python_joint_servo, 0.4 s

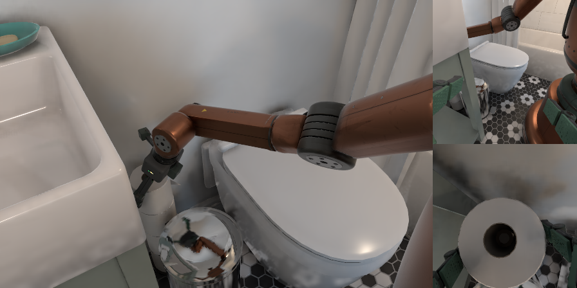R joints 30 35 5 50 -146 53 -3, 690 -528 406, 39 -10 -92, -26 -97 0, 121. L joints 30 34 -12 117 104 -90 112, 471 46 742, -33 -85 -42, -88 44 -19, 138. Torso joints 213. Camera 317 61 1194, 21 -70 -69, -97 -26 -4
right.servo_j([0.531, 0.619, 0.090, 0.872, -2.540, 0.920, -0.053])
right.gripper.move(0.121)
left.servo_j([0.525, 0.590, -0.205, 2.045, 1.816, -1.570, 1.959])
left.gripper.move(0.138)
torso.move(0.213)

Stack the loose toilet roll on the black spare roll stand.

right.servo_j([0.406, 0.680, 0.113, 1.207, -2.536, 1.117, 0.077])
right.gripper.move(0.133)
